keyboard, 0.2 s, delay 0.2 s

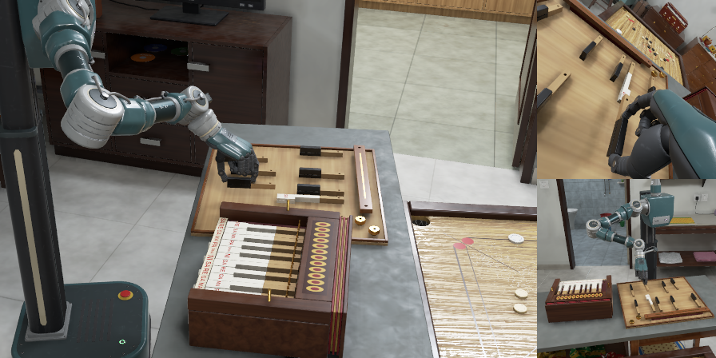R -52 894 1601, 5 100 -1, 99 -6 -13, 34, tips 16 14 124, 22 83 126, 6 44 75, -10 40 66, -21 39 59. Base. Camera 960, 1 49 87, 100 -2 0

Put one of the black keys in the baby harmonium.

> d1 r29 s14 i1 e1 x15
